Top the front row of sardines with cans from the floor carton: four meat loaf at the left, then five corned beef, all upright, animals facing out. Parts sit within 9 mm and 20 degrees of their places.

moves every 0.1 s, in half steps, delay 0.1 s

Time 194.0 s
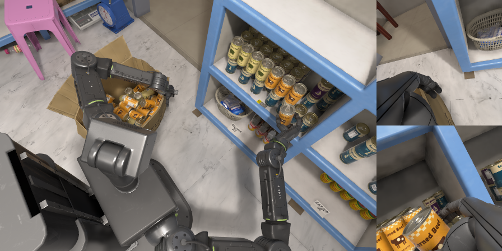C563 R604681354503521598599485500047t513509605i520569605m506569605r492536547l482536543e573694239 L483749413504597477475478406066t512500604i520421605m505422605r492466556l482467550e403678398

R528474492516510532500 L361566565534508523500
R513486494508506516500 L368564561534508523500
R503494498 L376560558531508523500
L382554557528508522500
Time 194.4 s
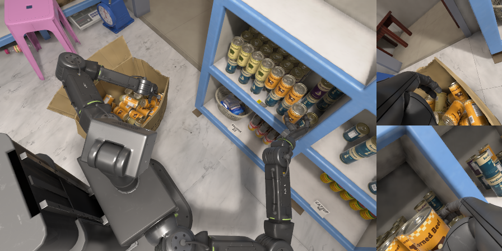C563 R608678353505514599600500495047t513509605i520569605m506569605r492536547l482536543e574693240 L460761425490599496472493404066t512500604i520421605m505422605r492466556l482467550e395674393

L389550552527508520500
L395546551527506520500
L403542545526506519500
L411542543524506518500
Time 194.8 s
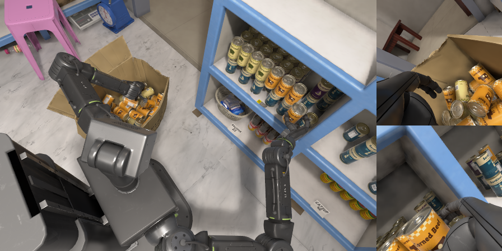C563 R608678353506514599600500494047t513509605i520569605m506569605r492536547l482536543e574693240 L441769434478597512468504405066t512500604i520421605m505422605r492466556l482467550e393673392

L421562536521506515500
L436580529516504511500
L459568517512504507500
hold
